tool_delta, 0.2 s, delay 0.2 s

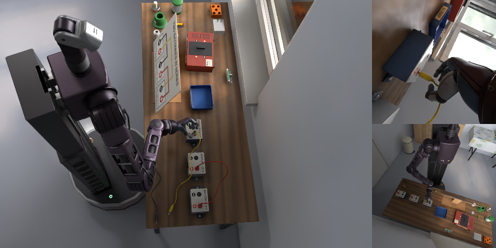R 145 1413 536, 84 35 -41, 44 2 90, 10, tips 14 23 90, 15 56 92, 5 37 61, -8 34 55, -17 32 49. Base. Camera 1503, 6 92 38, 100 -7 0

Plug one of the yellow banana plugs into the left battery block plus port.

R500500500500500500494t500504500i500495500m500500500r500500500l500500501 B500500500
